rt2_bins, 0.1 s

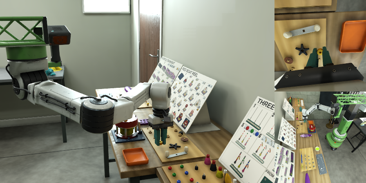R 823 -145 49, 0 0 -100, -100 -2 0, 19. Base. Camera 372 -1070 564, 34 90 -27, 94 -35 -1

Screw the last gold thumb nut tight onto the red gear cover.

0 126 139 138 128 128 165 254 128 128 128
